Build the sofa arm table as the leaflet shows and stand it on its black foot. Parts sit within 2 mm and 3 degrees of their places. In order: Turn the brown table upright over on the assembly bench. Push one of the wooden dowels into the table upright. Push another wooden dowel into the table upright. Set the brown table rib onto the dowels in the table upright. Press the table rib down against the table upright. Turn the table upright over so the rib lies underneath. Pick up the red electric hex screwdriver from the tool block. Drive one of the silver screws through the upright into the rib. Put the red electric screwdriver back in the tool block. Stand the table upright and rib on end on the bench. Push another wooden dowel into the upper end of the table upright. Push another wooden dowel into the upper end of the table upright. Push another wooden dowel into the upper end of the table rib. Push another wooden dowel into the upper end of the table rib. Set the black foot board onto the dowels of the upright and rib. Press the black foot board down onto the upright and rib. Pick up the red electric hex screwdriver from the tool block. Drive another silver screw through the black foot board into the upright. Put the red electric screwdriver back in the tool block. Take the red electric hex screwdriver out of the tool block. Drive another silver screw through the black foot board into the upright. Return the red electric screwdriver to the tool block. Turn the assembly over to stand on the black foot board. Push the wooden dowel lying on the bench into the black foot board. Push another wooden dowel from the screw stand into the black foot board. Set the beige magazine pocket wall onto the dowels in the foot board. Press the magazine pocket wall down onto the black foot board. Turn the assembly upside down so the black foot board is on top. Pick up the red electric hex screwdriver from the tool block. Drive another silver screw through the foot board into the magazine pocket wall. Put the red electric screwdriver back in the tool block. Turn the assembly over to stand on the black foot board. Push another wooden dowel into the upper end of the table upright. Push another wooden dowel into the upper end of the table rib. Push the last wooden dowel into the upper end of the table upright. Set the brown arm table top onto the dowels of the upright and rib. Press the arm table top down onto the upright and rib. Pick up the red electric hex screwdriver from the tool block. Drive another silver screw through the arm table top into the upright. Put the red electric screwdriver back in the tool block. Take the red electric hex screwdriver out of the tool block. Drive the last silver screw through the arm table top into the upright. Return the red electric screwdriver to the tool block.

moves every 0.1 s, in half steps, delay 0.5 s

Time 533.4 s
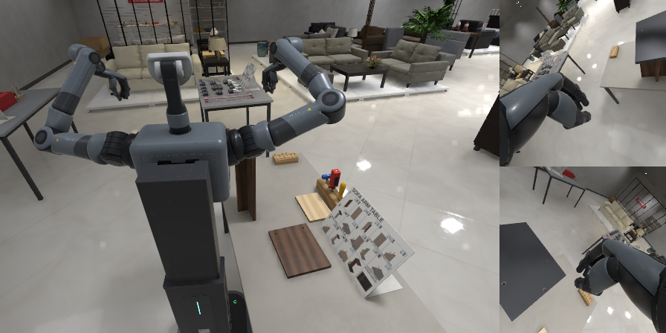C533 R521588551500600500437500577010t517534623i525560625m506560625r486561621e566571456 L352588538500600500449500414010t517467624i525440624m506440624r486439621e319602459

R500540500e500542502 L500540500e500540500
R500540500e500542500 L500540500e500540500
R500542500e500542500 L500542500e500542500
R500542500e500542500 L500542498e500542500
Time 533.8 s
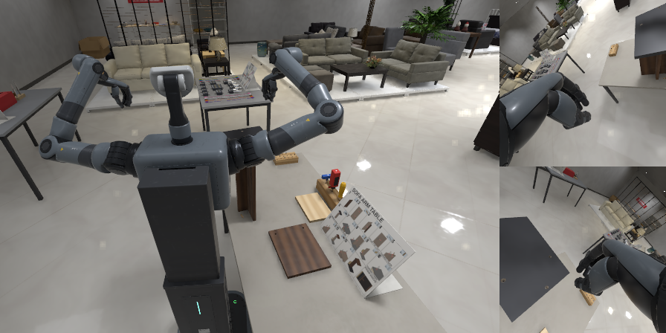C533 R521598551500600500437500577010t517534623i525560625m506560625r486561621e566580456 L352598538500600500449500414010t517467624i525440624m506440624r486439621e319611458

R500542500e500542500 L500542498e500542500
R500540500e500542500 L500540500e500542500
R500538500e500542502 L500538500e500538502
R500538500e500542500 L500538500e500540500
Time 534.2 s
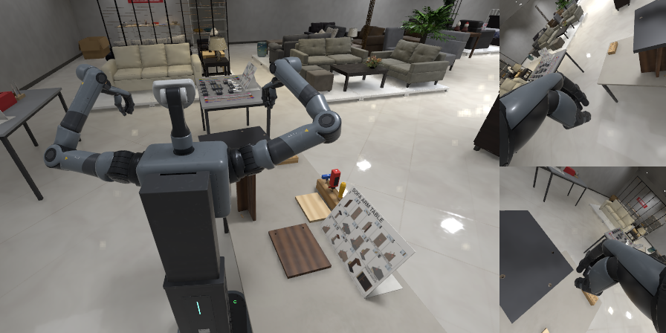C533 R521608551500600500437500577010t517534623i525560625m506560625r486561621e566592456 L352608539500600500449500414010t517467624i525440624m506440624r486439621e319623459

R500538498e500540500 L500538500e500540500
R500542498e500542500 L500540500e500542500
R500542500e500544502 L498540500e500542500
R500536500e501546506 L500536500e500538502
